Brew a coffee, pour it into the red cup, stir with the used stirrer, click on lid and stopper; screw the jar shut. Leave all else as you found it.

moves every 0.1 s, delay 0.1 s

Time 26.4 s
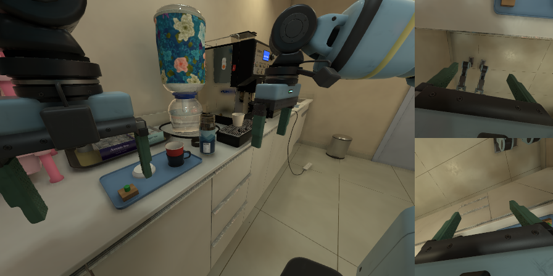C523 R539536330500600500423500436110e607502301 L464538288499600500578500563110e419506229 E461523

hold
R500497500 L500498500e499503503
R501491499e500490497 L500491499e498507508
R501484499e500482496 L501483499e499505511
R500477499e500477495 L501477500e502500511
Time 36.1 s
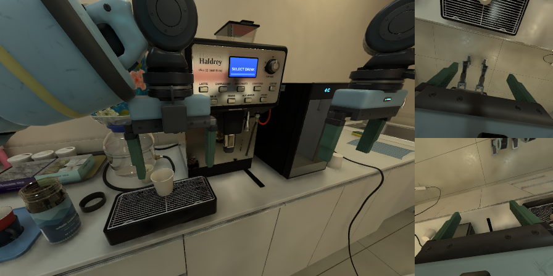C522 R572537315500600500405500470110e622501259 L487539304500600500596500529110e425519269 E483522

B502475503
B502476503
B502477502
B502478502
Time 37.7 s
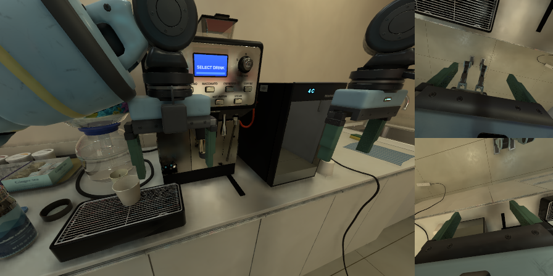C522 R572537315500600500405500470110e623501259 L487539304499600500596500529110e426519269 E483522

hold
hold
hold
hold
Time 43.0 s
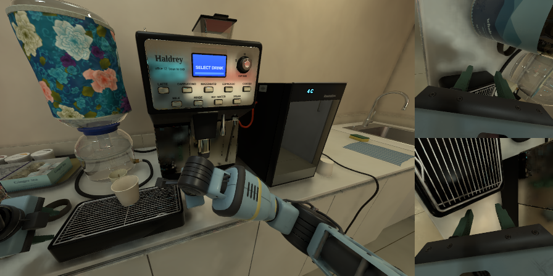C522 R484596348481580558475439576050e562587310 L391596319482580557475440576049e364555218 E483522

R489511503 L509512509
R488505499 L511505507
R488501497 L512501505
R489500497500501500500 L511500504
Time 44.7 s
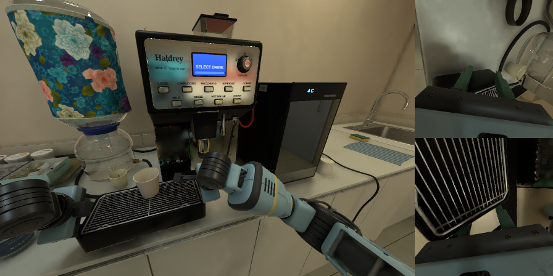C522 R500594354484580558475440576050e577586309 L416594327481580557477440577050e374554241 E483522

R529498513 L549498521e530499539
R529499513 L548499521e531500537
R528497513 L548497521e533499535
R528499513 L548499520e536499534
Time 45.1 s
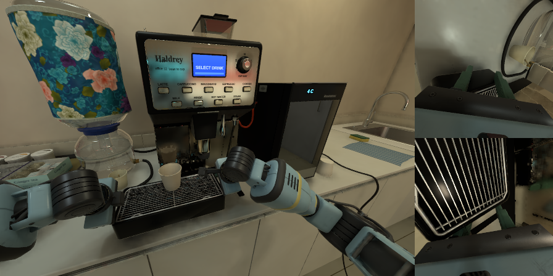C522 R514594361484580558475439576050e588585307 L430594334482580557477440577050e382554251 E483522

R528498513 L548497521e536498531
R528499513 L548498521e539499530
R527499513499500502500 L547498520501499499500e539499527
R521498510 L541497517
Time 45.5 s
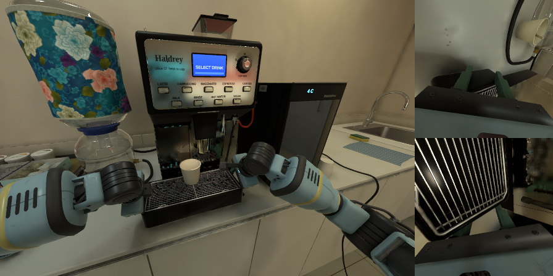C522 R532595370484580558475440576050e602583301 L448595344482580557478440577050e399554266 E483522

R513498505 L533498512
R502497501 L522497507
hold
hold
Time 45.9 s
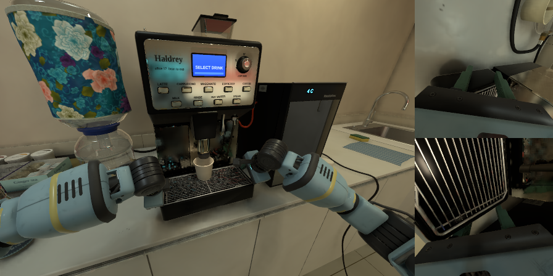C522 R541595374484580558476440576050e606582300 L456595348482580557478440577050e404555269 E483522

hold
hold
R489503498 L510503503
R489508501 L509508506
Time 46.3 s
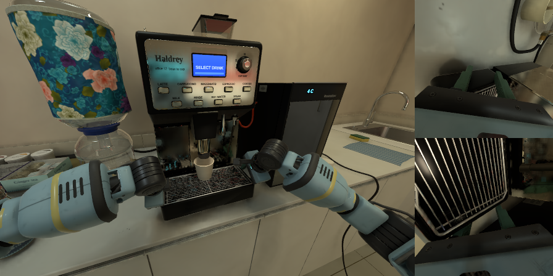C522 R541595374484580558476440576050e606583300 L456595348482580557478440577050e405555269 E483522

R488510502 L508509509501499499500
R488507503 L508507509
R487505503 L507507509
R487503504 L507506509
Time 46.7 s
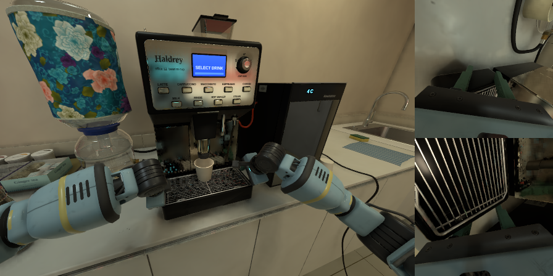C522 R540599377484579559476439576050e604584300 L456598351482580558478439576049e406557270 E483522

R490501502 L505506506
R493500500 L503506502
R496499499 L501505501
R499499500 L499503500e500498500
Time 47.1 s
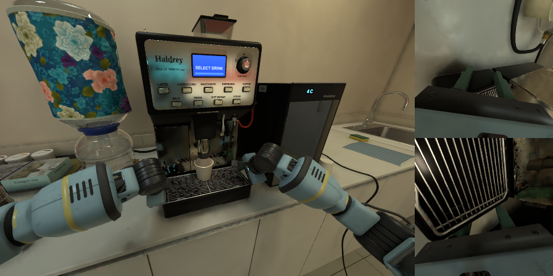C522 R540600379483579558476439576050e604584300 L455599352483580558478440577049e406558270 E483522

R502499500 L496502499
R506498501 L493500498
R509499502 L491500497
R509500503 L492500497
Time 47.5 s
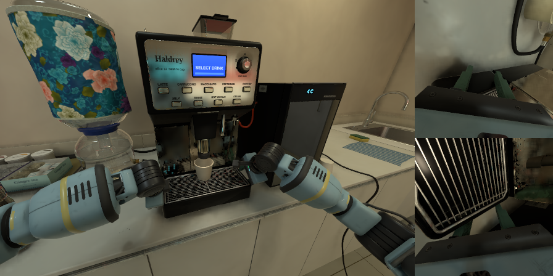C522 R541600379482580558476439576050e604584300 L454600352483580558477440576049e405557269 E483522

L495500498
R502500501
hold
hold
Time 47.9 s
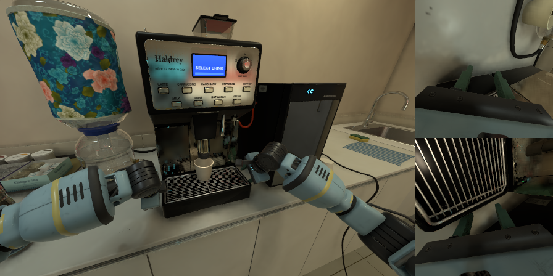C522 R543600380482580558476440576050e606584299 L452600351482580558477440576049e403557268 E483522

R504493490 L501494491
R509486479 L503488480e491500495
R514477468 L506480470e492508495
R514470462500500501494 L508475464e491509494
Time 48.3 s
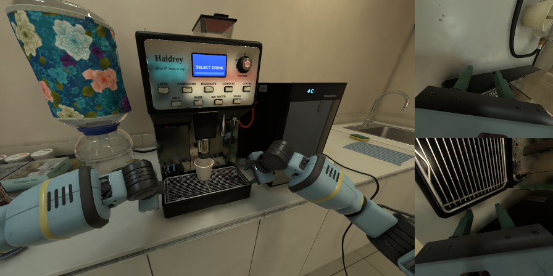C522 R547594371482580558476439576050e612582296 L453595343483580558477440576049e400558266 E483522

R510460463501501503500e523482489 L503472464
R504453468503501506481e516481493 L497475467499500501500
R496445478507502511500e508484498 L492481475498505504500
R489442486509503515480e502489502 L489487482495511508500
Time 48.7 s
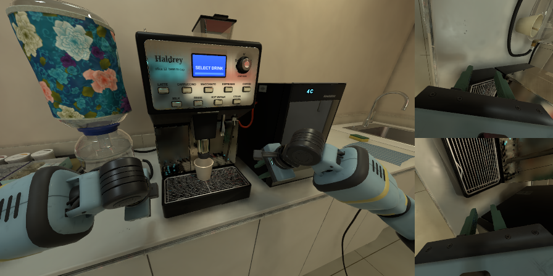C522 R548574358476574563484433573026e619575293 L452585330482580558481439577049e394556263 E483522

R486440490509503516500 L482488484493517513500
R485439492509502515488 L475485483491522516500
R485439491509502514500 L469485481490524517500
R485438491509503515500 L466483481490524518500
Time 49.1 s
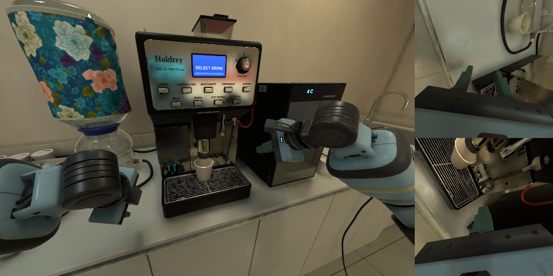C522 R543552354465560572500423564000e616572296 L444580323481582554512447584049e389551258 E483522

R486438490511504518500e486486514 L466480478491524518500
R487438490512504521500 L468477476491524517508
R488439489512504521500 L474478476490521512500
R489442490511504519500 L479480477488518507524
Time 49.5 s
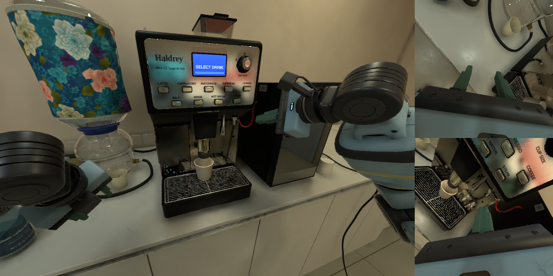C522 R537521349455533583530418548000e608564304 L429569312479584549556469577057e377543245 E483522

R491455492509503515500e488493509 L481479475484519503500e489486480
R494469494506502510500e489490507 L482476471480521501521e491483480
R498484497503501505500 L483473468478522500500e494475480
R499496499 L483474468479520499511e496472479
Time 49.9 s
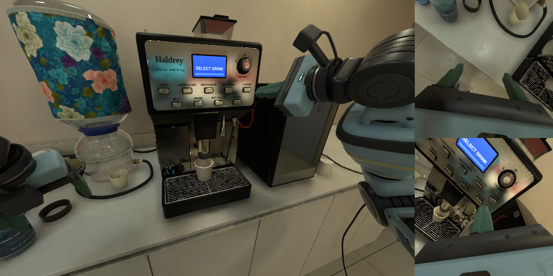C522 R534507346454518587544420540000e603561307 L422561302487594533576488564092e374538238 E483522

L487475474484516499500e498474482
L491484481489511500500e501481489
L496492490494505500500e501490495
L499497497
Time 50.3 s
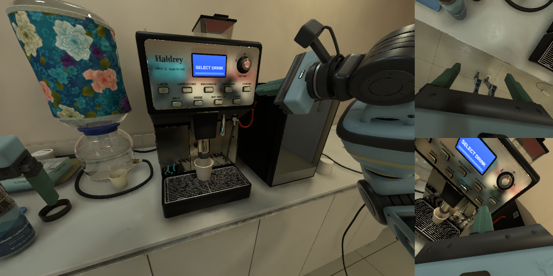C522 R534507346454517587544420539000e602560307 L417552291493599514588500548100e373527230 E483522

L500500500499500500500
hold
R499500502
R497500513
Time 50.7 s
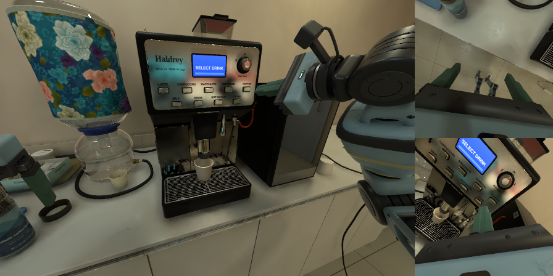C522 R534507347454517587544420539000e602561307 L417552291493599513588500548100e373527230 E483522

R494501525
R493502531
R494502529
R495501522
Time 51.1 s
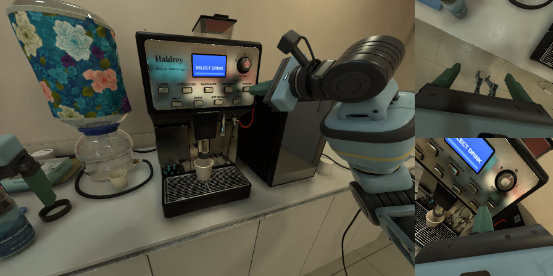C522 R531507357454517587544420540000e599562308 L417552291493599513588500548100e373527230 E483522

R496500515
R496499511
R497499509
R498499507
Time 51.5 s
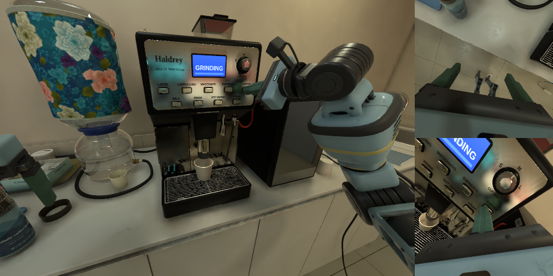C522 R530508363454518587544420540000e596563310 L417552291493599513588500548100e373527231 E483522

R498499505
R500500498
R503502489e509500496
R508504474e515501493
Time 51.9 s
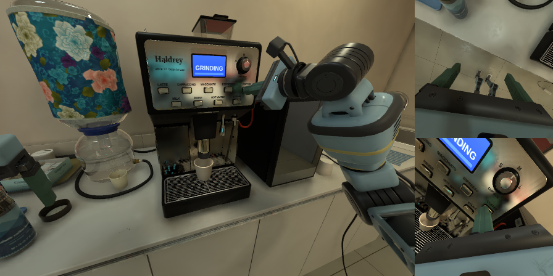C522 R531508361454517587545420540000e598563309 L417552291493599513588500548100e373527230 E483522

R512505462e519502491
R516507457
R518511458
R521514460
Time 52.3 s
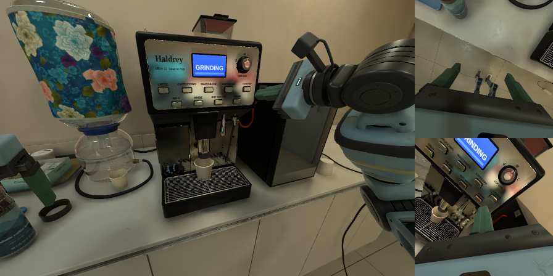C522 R537511344454517587545419539000e607564305 L417552291493599513588500548100e373527230 E483522

R523516462
R520514468
R515511476e521504483
R508506488
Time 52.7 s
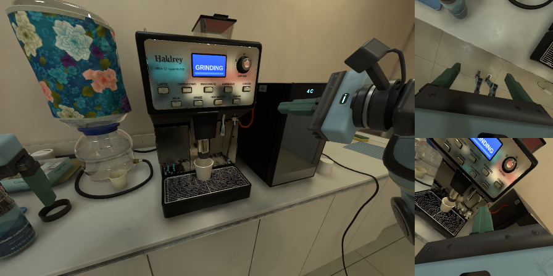C522 R545517330454517587544419539000e617567297 L417552291493599513588500548100e373527230 E483522

R502502496
hold
hold
hold
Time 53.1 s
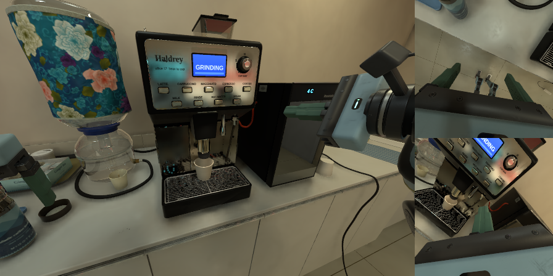C522 R546517329454517587544419539000e618567296 L417552291493599513588500548100e373527230 E483522

hold
hold
hold
hold
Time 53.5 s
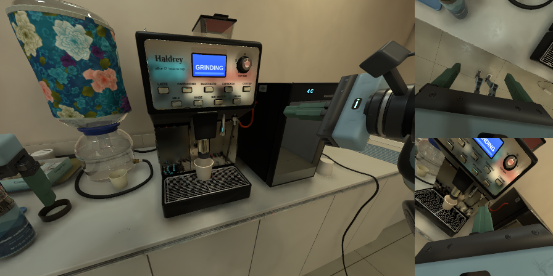C522 R546517329454517587544419539000e618567296 L417552291493599513588500548100e373527230 E483522

B500502500
B500504500
R499500500 B500507499
B500509499
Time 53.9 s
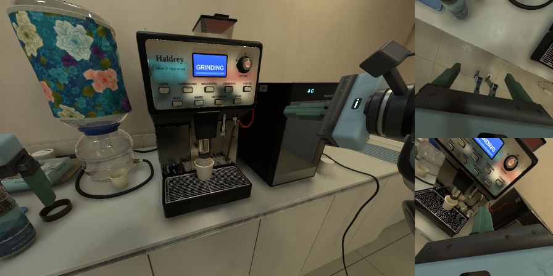C522 R545517329454517587544419539000e618567296 L417552291493599513588500548100e373527230 E483522

B500512499
R500500500 B500514499
B501517498
B501519498
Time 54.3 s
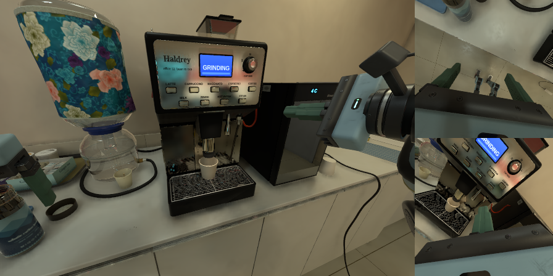C522 R546517329454517587544419539000e618567296 L417552291493599513588500548100e373527230 E483522

B500521498
B500523498
B500526498
B501528498
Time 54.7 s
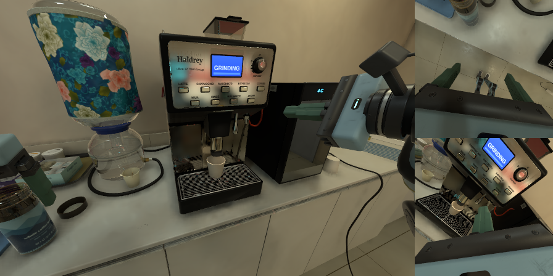C522 R546517329454517587544420539000e618567296 L417552291493599513588500548100e373527230 E483522

B501529498
B501531497
B500532497
B500534497
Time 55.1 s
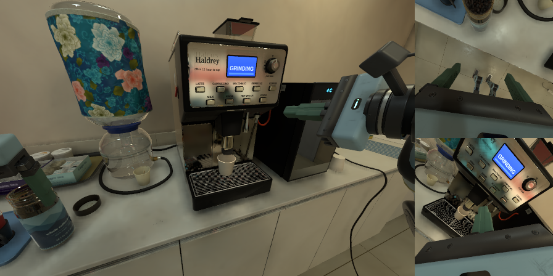C522 R546517329454517587544420540000e619567296 L417552291493599513588500548100e374527231 E483522

B501535497
B501537497
B501538497
B501538497
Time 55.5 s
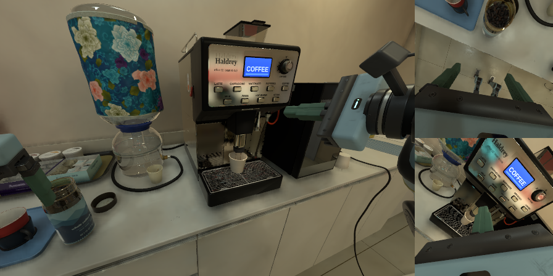C522 R546517329454517587544419539000e618567296 L417552291493599513588500548100e373527230 E483522

B501539497
L500500500 B500540496
B500540496
B501540497
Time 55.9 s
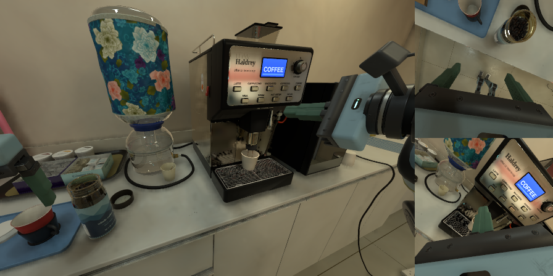C522 R546517329454517587544419539000e618567296 L417552291493599513588500548100e373527230 E483522

B501540497
B501540496
B501540496
B501539497
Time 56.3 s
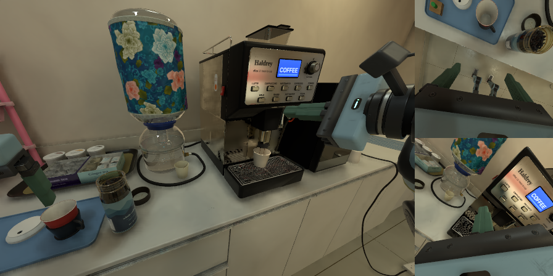C522 R546517329454517587544419539000e618567296 L417552291493599513588500548100e373527230 E483522

B501539497
B501538497
B500537497
B500536497
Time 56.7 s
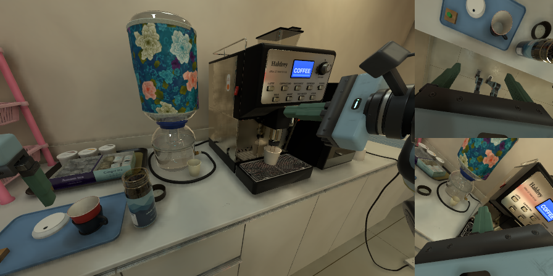C522 R546517329454517587544419539000e618567296 L417552291493599513588500548100e373527230 E483522

B501535497
B501533497
B501531497
B500530497
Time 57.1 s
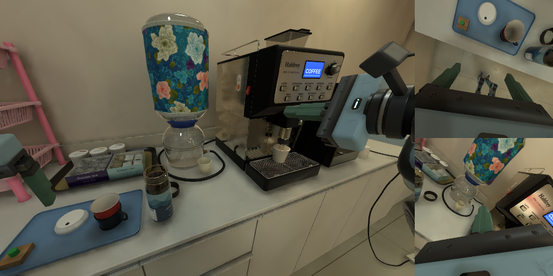C522 R546517329454517587544419539000e620567296 L417552291493599513588500548100e375527231 E483522

B500528498
B500527498
B501525498
B501522498
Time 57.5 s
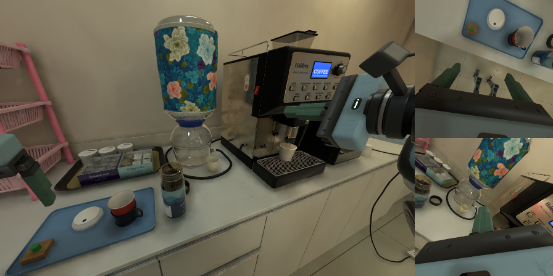C522 R546517329454517587544419539000e619567296 L417552291493599513588500548100e374527231 E483522

B500520498
B500518498
B500515499
B500513499
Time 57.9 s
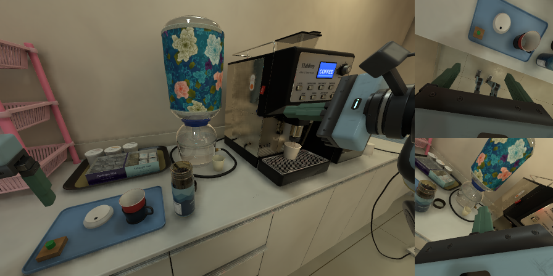C522 R546517329454517587544419539000e618567296 L417552291493599513588500548100e373527231 E483522

B500510499
B501508499
B501505500
B500503500
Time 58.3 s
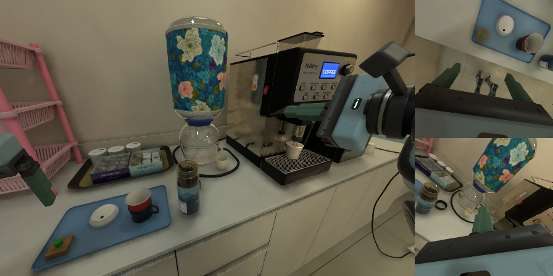C522 R546517329454517587544419539000e618567296 L417552291493599513588500548100e373527230 E483522

hold
hold
hold
hold
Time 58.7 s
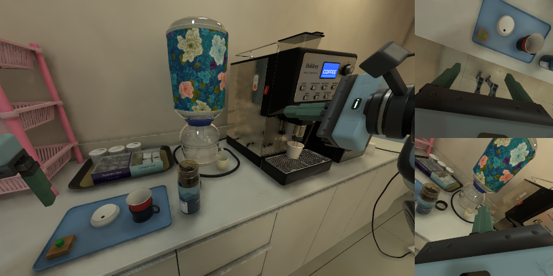C522 R546517329454517587544419539000e618567296 L417552291493599513588500548100e373527230 E483522

hold
hold
hold
hold
